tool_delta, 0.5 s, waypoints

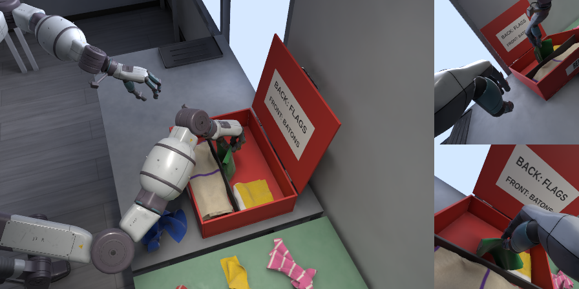R 47 1083 861, 10 99 4, 94 -11 33, 0, tips 20 49 154, 30 67 156, 6 65 155. L -271 1051 1092, 34 94 3, -94 34 -4, 29, tips 21 -33 153, 30 -83 155, 6 -83 154. Base. Camera 1254, 0 78 63, 100 0 0

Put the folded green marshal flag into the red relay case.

R501560580512500500500t502513496i499490497m500496499 L500500500t500500500i500501500m500501500
